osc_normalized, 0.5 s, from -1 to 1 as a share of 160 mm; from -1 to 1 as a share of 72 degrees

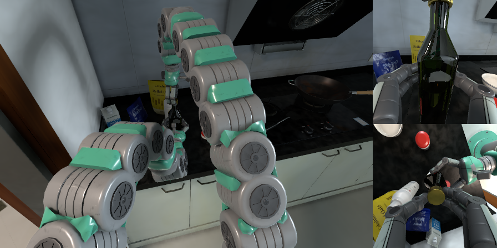R 706 -284 270, 0 0 -100, -80 60 0, 22, tips 0 -19 144, 12 22 146, -12 18 145. L 698 -282 149, 93 -37 -3, -37 -93 0, 54, tips 0 36 145, 12 -34 146, -12 -34 146. Camera 27 -35 750, 69 -32 -65, -42 -91 0

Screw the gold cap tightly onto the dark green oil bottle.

[-0.004, -0.018, -0.004, 0.001, 0.001, -0.574, 0.89, 0.000, 0.043, -0.032, 0.000, -0.032, -0.020, 0.000, -0.032, -0.016, 0.000, 0.000, 0.000, 0.000, 0.000, 0.000, 0.38, 0.000, 0.000, 0.000, 0.000, 0.000, 0.000, 0.000, 0.000, 0.000]
